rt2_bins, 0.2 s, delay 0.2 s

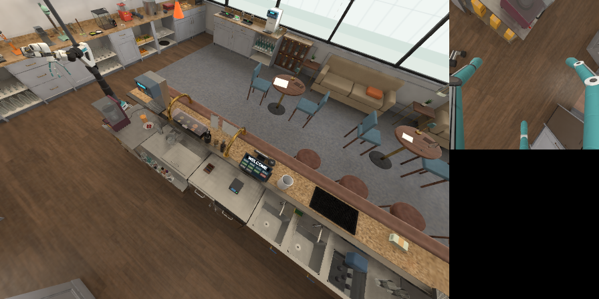R 258 -615 410, 18 -31 -93, -23 -94 26, 175, tips 0 -96 200, 83 48 200, -83 48 200. Base. Camera 2570 -1825 1662, -6 54 -84, 96 26 9

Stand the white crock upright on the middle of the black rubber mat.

0 128 128 128 128 128 128 0 128 128 128 128 128 128 128 128 128 118 98 131
